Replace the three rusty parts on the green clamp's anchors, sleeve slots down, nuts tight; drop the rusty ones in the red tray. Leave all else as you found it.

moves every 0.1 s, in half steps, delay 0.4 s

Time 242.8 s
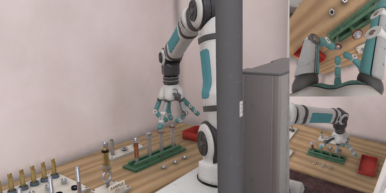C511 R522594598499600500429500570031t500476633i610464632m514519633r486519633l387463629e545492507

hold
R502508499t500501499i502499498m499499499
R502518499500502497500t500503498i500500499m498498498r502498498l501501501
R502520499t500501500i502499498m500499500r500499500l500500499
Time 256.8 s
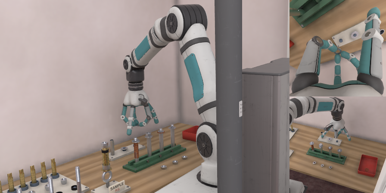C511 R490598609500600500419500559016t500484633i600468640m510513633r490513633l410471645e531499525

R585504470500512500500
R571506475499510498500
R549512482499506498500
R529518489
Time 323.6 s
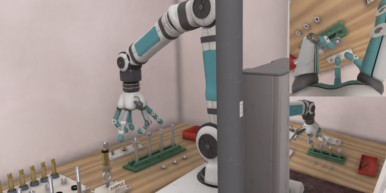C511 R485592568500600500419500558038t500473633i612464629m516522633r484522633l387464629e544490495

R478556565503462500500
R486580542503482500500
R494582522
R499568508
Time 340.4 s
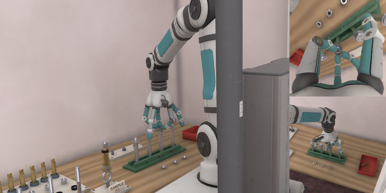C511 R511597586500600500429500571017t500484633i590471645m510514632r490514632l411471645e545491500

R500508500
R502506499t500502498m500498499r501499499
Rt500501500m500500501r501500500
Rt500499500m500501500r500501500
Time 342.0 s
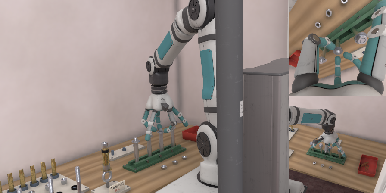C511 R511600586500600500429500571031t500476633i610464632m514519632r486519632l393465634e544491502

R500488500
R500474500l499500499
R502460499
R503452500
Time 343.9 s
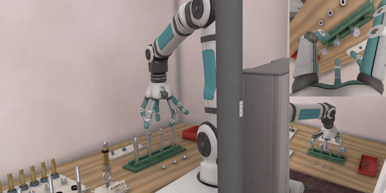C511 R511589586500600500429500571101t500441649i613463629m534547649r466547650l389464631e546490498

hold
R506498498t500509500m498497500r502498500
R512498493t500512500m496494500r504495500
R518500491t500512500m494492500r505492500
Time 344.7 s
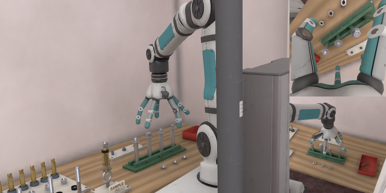C511 R512589586500600500429500571153t500417647i613463629m550569647r449570647l389464631e546490497

R522498489t500505500m494492500r506491500
R523500488t500506500m493491500r507491500
R523500491t500507500m493491500r507491500
R523498491t500508500m493491500r507491500
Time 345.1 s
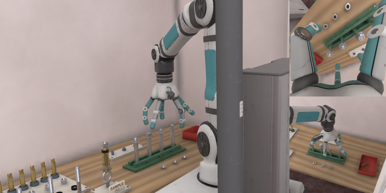C511 R516589583500600501429499571129t500428647i613463629m543559647r457559647l389464631e548490493

R523500488t500508500m493491500r507490500
R522500489t500508500m493490500r507490500
R523498491t500507500m493490500r507490500
R523498491t500508500m493490500r507490500
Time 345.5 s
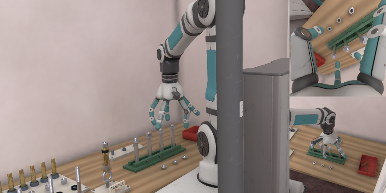C511 R521589581500600501429499571108t500434647i613463629m535549647r465549647l389464631e549490490

R522500489t500509500m493490500r507490500
R520500490t500511500m493490500r507490500
R520498490t500511500m493490500r507490500
R514500492t500512500m493490500r507490500
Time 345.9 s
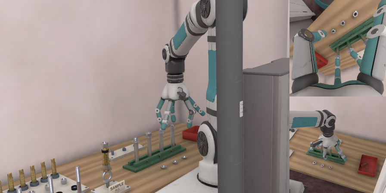C511 R526589579500600501429499571083t500444647i613463629m527538647r473538647l389464631e550490487

R506500498t500511500m497495500r503496500
Rt500511500m497495500r503496500
Rt500511500
Rt500502499m498498499r502498499
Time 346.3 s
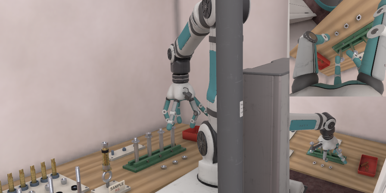C511 R530589577500600501429499571057t500456647i613463629m519527647r481526647l389464631e550490484

Rt500504498i499501501m497496498r504495498l500501500
R502504499t500503500i500501500m499500500r501499500l498500498
R502516499i501500499m500501500
R500536500t500503501
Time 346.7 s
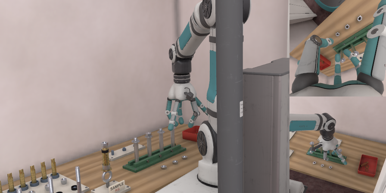C511 R531589576500600500429500571038t500470647i613463629m515520647r485521647l389464631e550490483

R501560502t500501499i500499500m499499499r501499499l497499497
R501576502t500501500i500499500m501500500r499501500l496498496
R500580500t500501500i499500500
R500570500500500500500i500501500
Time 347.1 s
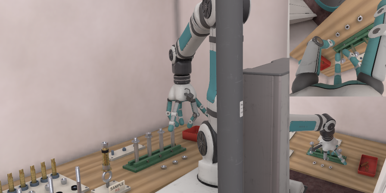C511 R531591576500600501429500571031t500474646i612464630m513519646r487518646l390465632e550490484

R502552499l499500499
R502534499i501500499
R502520499
R500510500l499499498
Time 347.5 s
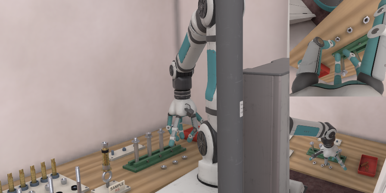C511 R531604576500600500429500571031t500475646i613463629m513519646r487518646l389464631e549490492

R500506500
Rl497499497
Rl498499498
hold
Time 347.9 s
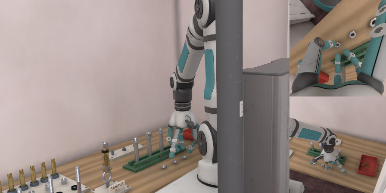C511 R531614576500600500429500571031t500476646i613464629m514519646r486519646l388464631e547490497

Rl497499497
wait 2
R503512500
R503522500
R501524502
R500518500
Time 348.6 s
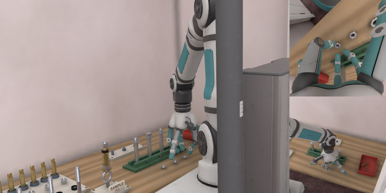C511 R531616576500600500429500571031t500476646i613463629m514519646r486519646l389464631e547490498

R502512499
R502506499
hold
hold
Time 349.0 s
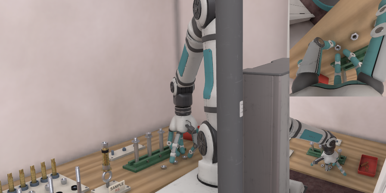C511 R531619576500600500429500571031t500476646i613463629m514519646r486519646l389464631e547491501

Rt500501500m499500500r501499500l498500498
Rt500505500m497497500r503496500
Rt500508500m495494500r505493500
Rt500510500m494491500r506491500
Rt500503499i499500501m499498499r502497499
Rt500507496i497501503m496494496r504494496l500500499
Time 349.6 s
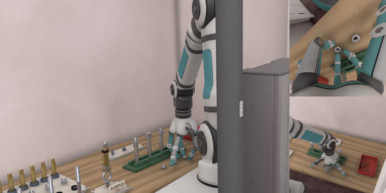C511 R531621576500600500429500571031t500476646i613463629m514519646r486519647l389464631e546491502

R502502499t500512492i495502505m494492493r507491493l503501503
Ri494502505l505501504
Ri494502505l505501504
Ri494502505m494493496l505501504
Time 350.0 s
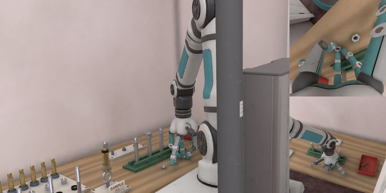C511 R531621576500600500429500571017t500483647i613463629m510514647r490513647l390465632e546491502

Ri494502505l505502503
Ri494502504
Ri494502504m493492495l503501502
R500496500i494502504l506502503
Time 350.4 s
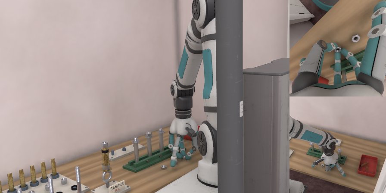C511 R531621576500600500429500571015t500485645i607465634m510513645r490513646l395466636e546491502

R500486500i493502504l507502504
R500472500
R502446499l505502502
R502424499i497501502l504501502
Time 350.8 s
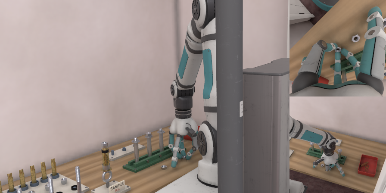C511 R531621576500600500429500571015t500485645i600468640m510513646r490513646l400468640e546491502

R500410500
R501408502
R499418506498496501500
R497436510498486501500t500510495i500500499l501501500
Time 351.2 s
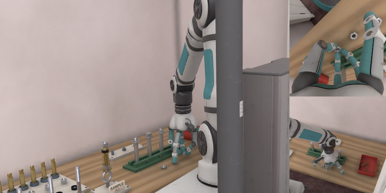C511 R531615576500600500429500571015t500485645i593470643m510513646r490513646l407470644e547490497

R494462519499452498500
R492482526499416498500
R488496528500398500500i498501501m493493495
R487500529500396500500
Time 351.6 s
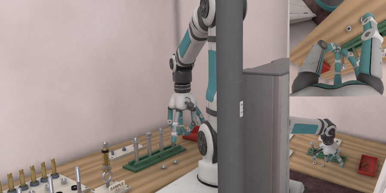C511 R531596577500600500429499570015t500485645i591470645m510513646r490513646l410471645e550490487

R488500528500396500500
R490498530501394502500
R490498530501394502500
R488500528500394500500
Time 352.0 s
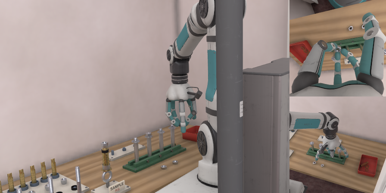C511 R529591582500600500403500524015t500485646i591470644m510513646r490513646l411471645e549490490

R488500528502394499500
R488500528503396500500
R488498528500400500500
R490498527500408500500
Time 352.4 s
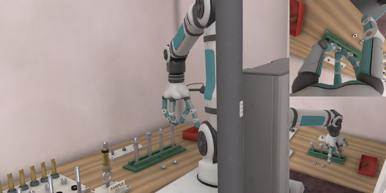C511 R526591588500600500415500448015t500485646i589471645m510514646r490513646l411471645e547490496

R494502522500438500500
R496504515501472502500
R498502507501492502500r508493495
R501502502
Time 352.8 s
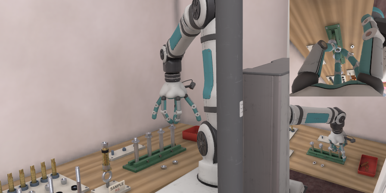C511 R524591594500600500475500403015t500485646i589471645m510514646r490513646l411471645e546491502

hold
R502500499
hold
hold
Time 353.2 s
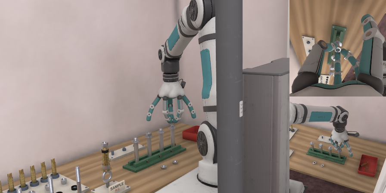C511 R522591598500600500505500400015t500485646i589471645m510514646r490513646l411471645e545491506

R502504499
R502508499
R500510500
R500508500500506500500
R502504499500544500500m492493495r507491494
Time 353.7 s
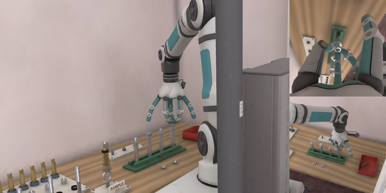C511 R522592598500600500504500400016t500485646i589471645m510514646r491513646l411471645e545491506

R502502499500584500500
R502502499500604500500
R502502499500608500500
R502502499500608500500
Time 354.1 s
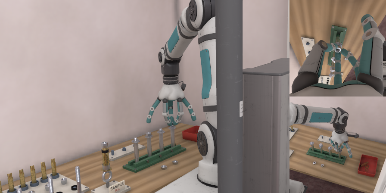C511 R522594598500600500499500400016t500485645i589471645m510513646r491514646l411471645e545492507

R502502499500608500500
R500502500500610500500
R500502500500610500500
R503502500500608500500
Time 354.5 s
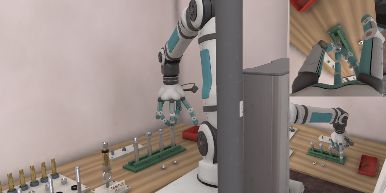C511 R522594598500600500431500428015t500485645i589471645m510513646r491513646l411471645e545492507

R503502500500608500500
R502502499500608500500
R500502500500608500500
R500502500500608500500
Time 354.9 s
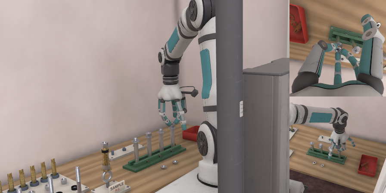C511 R522594598500600500400500500015t500485645i589471645m510514646r491513646l411471645e545492507

R503502500500608500500
R503502500500610500500
R502502499500610500500
R500502500501608502500
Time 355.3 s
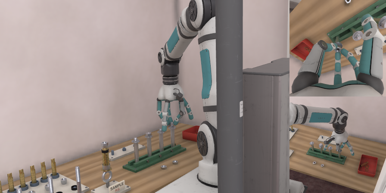C511 R522594598500600500430500572015t500485645i589471645m510513646r491513646l411471645e545492507

R501502502501608502500
R503502500500608500500
R503502500498608501500
R502502499500608500500
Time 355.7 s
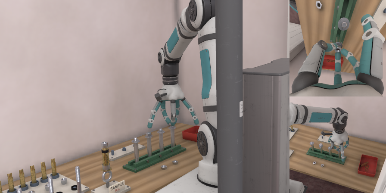C511 R522594598501600500504500600015t500485645i589471645m510513646r491513646l411471645e545492507

R502502499500610500500
R502502499500610500500
R503502500500608500500
R503502500500608500500
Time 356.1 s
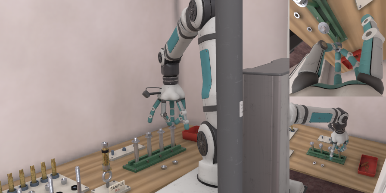C511 R522594598500600500567500574015t500485646i589471645m510513646r491513646l411471645e545492507

R502502499500608500500
R502502499500608500500
R503502500500608500500
R503502500500608500500t500509495m492494495r506491494
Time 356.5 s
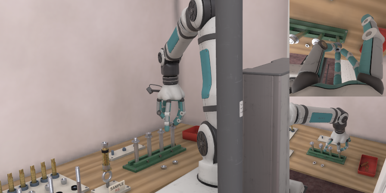C511 R522594598500600500600500493015t500485646i589471645m510513646r491513646l411471645e545492507

R502502499500580500500t500504498m496497498r503496498
R502502499500536500500t500499500m501500500r501500500
R500502500500482500500r500501500
R500502500500430500500m501501500
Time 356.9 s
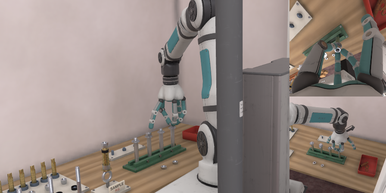C511 R522594598500600500565500424015t500485646i589471645m509513646r490513646l411471645e545492507

R501500502500400500500t500499500r500501500
R503498500500394500500t500498500i502499499m501502500r500501500l498499499
R502498499500394500500t500497500r499502499
R500498497500392500500
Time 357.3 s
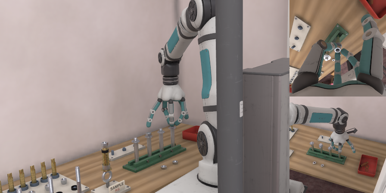C511 R522595598500600500556500417018t500483646i589471645m510514646r489514647l411471645e545492507

R502500499500392500500i503499498l497499498
R502500499500394500500t500499500i512496493r499501500l489496494
R502498499500394500500i513496492m501501501r499501501l487496492
R502498499500392500500i513496492l484495490
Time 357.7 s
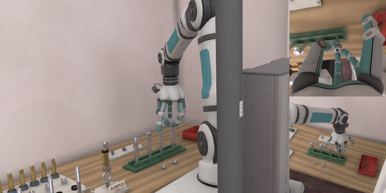C511 R522595598500600500598500482022t500481646i590471645m511516646r489515646l410471644e545492507

R502500499500392500500i511496492l488496491
R500500500498394501500t500499500i509497492l491497493
R500498500498394501500i506498494
R502498499500394500500i504499496l496499496
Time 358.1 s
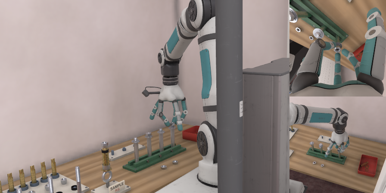C511 R522594598501600500581499558025t500480646i601467639m512516646r488517646l399467638e545492507

R502498499500394500500l498499498
R502500499500392500500
R500500500500392500500l498499498
R502498499500394500500
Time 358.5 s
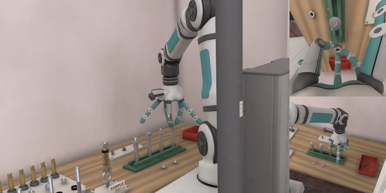C511 R522595598500600500515500599026t500479646i611464631m512517647r487517647l389464631e545492507

R502498499500394500500l499500499
R502500499500394500500
R500500500500394500500
R500498500500392500500
